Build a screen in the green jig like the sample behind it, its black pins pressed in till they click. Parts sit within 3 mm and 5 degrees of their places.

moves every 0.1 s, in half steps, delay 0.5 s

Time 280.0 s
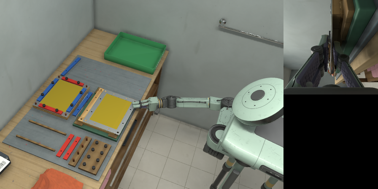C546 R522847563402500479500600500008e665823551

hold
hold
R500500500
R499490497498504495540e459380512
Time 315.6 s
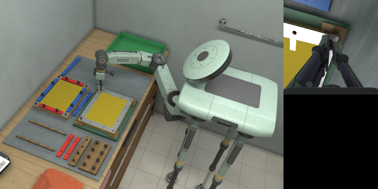C546 R465839594499600501509500600006e552794611

R497532501
R498534499
R499536497
R500536500
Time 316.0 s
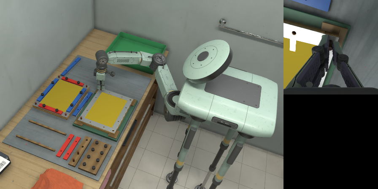C546 R465839594498600501509500600006e552795611

R502538501
hold
hold
R499516502
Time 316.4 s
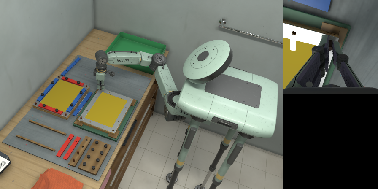C546 R465839594499600501509499600006e552795611

R496496503
R496492503
R497494501
R500506500
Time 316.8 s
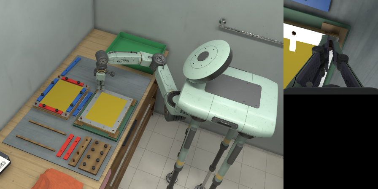C546 R465840594498600501509499600006e552795611

R500516500e504502502
R501522498e504504502
R501528498e505508503
R501530498
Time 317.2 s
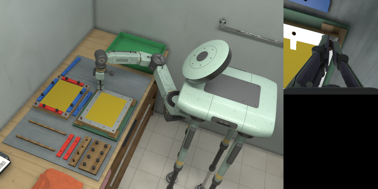C546 R464839594500600500509500600006e551795611

R503532499
R502532501
R501532503
R498532504
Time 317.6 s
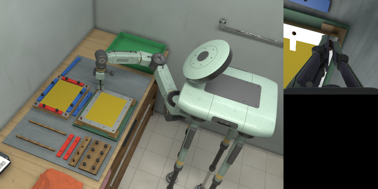C546 R464839594499600501509499600006e552794611

R497532501
R498532499
R498534499
hold
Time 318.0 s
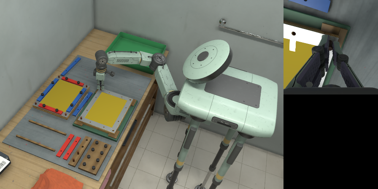C546 R464839594498600501509500600006e552795611

R499536502
hold
hold
R501514503
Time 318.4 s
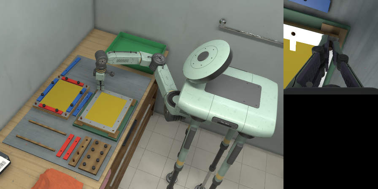C546 R464840594499600501509499600006e552795611

R501496503
R503492504
hold
R501504503
R499516502
R500518500
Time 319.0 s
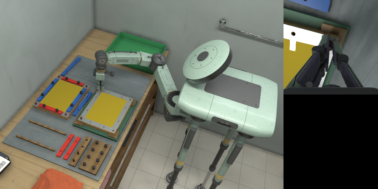C546 R464840594499600500509500600006e552795611

R500524500
R502526501
R504530502
R503530504
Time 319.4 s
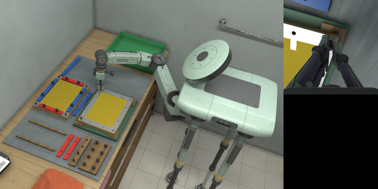C546 R464839594500600500509500600006e552795611

R500530504
R497532505
R496532503e497508501
R497532501e502504501
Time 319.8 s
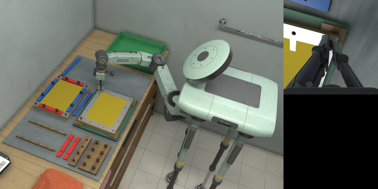C546 R464839594499600500509500600006e552795611

R500534500
R499536502
R501536503
hold
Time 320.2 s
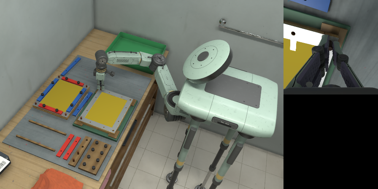C546 R464840594499600500509500600006e552796611

hold
R502510501
R504488502
R504484502
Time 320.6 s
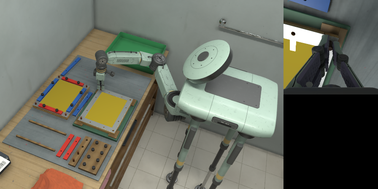C546 R464840594499600500509500600006e552795611

hold
R502504501
R500516500
R500518500
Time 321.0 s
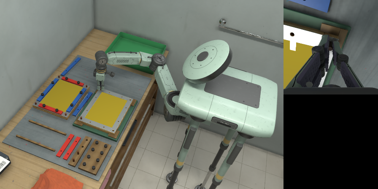C546 R464841594499600500509500600006e552795611

R500520500
R502522501
R504526502
R503526504
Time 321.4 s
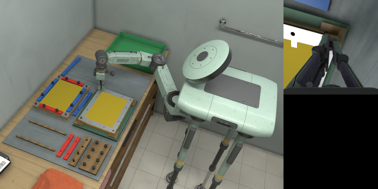C546 R465840594499600500509500600006e552795611

R502528505
R500530504
R499532502
hold
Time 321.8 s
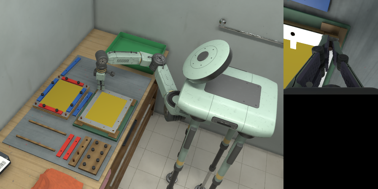C546 R465840594499600500509500600006e552795611

R500526500
R500528500
R501528503
R501528503
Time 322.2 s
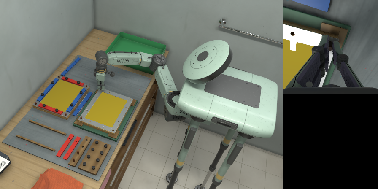C546 R465841594499600500509500600006e552796611

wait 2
R501516503e500498500
R501506503499500497510e503492499
R501502503
hold
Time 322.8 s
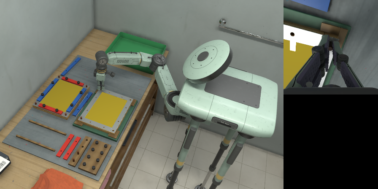C546 R465841594499600500509500600006e552796611

hold
hold
R499496497
R500494500500500500484
R500494500
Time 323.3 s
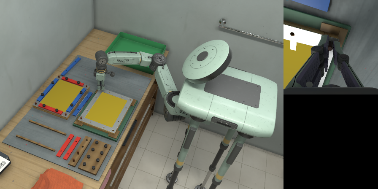C546 R465841594499600500509500600010e552795611

hold
hold
hold
hold
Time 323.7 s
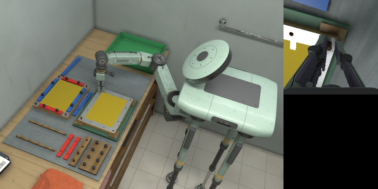C546 R465841594500600500509500600016e552795611

hold
hold
hold
hold
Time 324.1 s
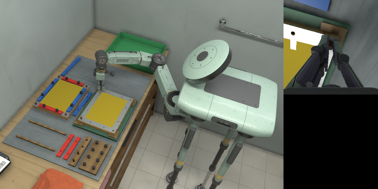C546 R465840594500600500509500600007e552795611

R500506500
R500512500
R500518500
R500524500
R500528500
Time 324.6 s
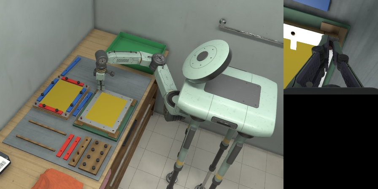C546 R465840594500600499509501600006e552795611

R500534500
hold
hold
hold
R500534500
